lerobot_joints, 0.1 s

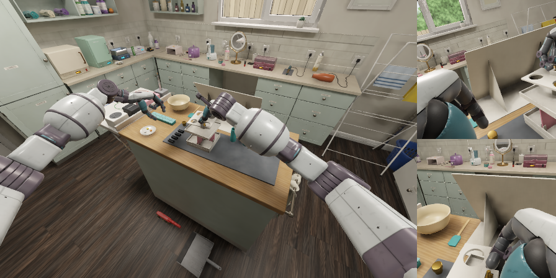R joints 63 26 -55 98 24 -71 91, 805 32 174, 23 52 -82, 92 -39 2, 12, tips 25 35 133, 26 77 136, 9 56 78. L joints 68 44 -47 68 105 -59 -32, 842 277 180, 0 -43 -90, -74 60 -29, 27, tips 22 -25 154, 22 -91 155, 9 -54 93. Torso joints 553. Base. Head 0 43. Camera 132 0 648, 73 0 -68, 0 -100 0
{"right_j1.pos": 63.1, "right_j2.pos": 25.8, "right_j3.pos": -55.1, "right_j4.pos": 98.5, "right_j5.pos": 24.3, "right_j6.pos": -71.1, "right_j7.pos": 91.2, "right_grip.pos": 10, "right_thumb_x.pos": 24.9, "right_thumb_y.pos": 34.5, "right_thumb_z.pos": 133.4, "right_index_x.pos": 26.2, "right_index_y.pos": 77.3, "right_index_z.pos": 136.2, "right_middle_x.pos": 8.9, "right_middle_y.pos": 56.3, "right_middle_z.pos": 78.5, "left_j1.pos": 67.7, "left_j2.pos": 44.2, "left_j3.pos": -47.2, "left_j4.pos": 68.0, "left_j5.pos": 105.2, "left_j6.pos": -58.6, "left_j7.pos": -32.1, "left_grip.pos": 23, "left_thumb_x.pos": 21.6, "left_thumb_y.pos": -25.2, "left_thumb_z.pos": 153.6, "left_index_x.pos": 22.4, "left_index_y.pos": -90.5, "left_index_z.pos": 154.7, "left_middle_x.pos": 8.7, "left_middle_y.pos": -54.3, "left_middle_z.pos": 92.6, "t1.pos": 553.0, "forward.pos": 0.0, "left.pos": 0.0, "turn_left.pos": 0.0, "pan.pos": 0.1, "tilt.pos": 43.0}

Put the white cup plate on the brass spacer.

{"right_j1.pos": 63.3, "right_j2.pos": 26.8, "right_j3.pos": -54.7, "right_j4.pos": 100.5, "right_j5.pos": 24.8, "right_j6.pos": -72.2, "right_j7.pos": 90.7, "right_grip.pos": 19, "right_thumb_x.pos": 24.9, "right_thumb_y.pos": 26.5, "right_thumb_z.pos": 135.4, "right_index_x.pos": 25.2, "right_index_y.pos": 88.3, "right_index_z.pos": 135.2, "right_middle_x.pos": 8.9, "right_middle_y.pos": 55.3, "right_middle_z.pos": 84.5, "left_j1.pos": 70.4, "left_j2.pos": 42.5, "left_j3.pos": -53.3, "left_j4.pos": 69.8, "left_j5.pos": 92.7, "left_j6.pos": -52.3, "left_j7.pos": -19.0, "left_grip.pos": 23, "left_thumb_x.pos": 21.7, "left_thumb_y.pos": -24.9, "left_thumb_z.pos": 153.6, "left_index_x.pos": 22.4, "left_index_y.pos": -90.6, "left_index_z.pos": 154.7, "left_middle_x.pos": 8.7, "left_middle_y.pos": -53.9, "left_middle_z.pos": 93.1, "t1.pos": 553.0, "forward.pos": 0.0, "left.pos": 0.0, "turn_left.pos": 0.0, "pan.pos": 0.2, "tilt.pos": 43.0}
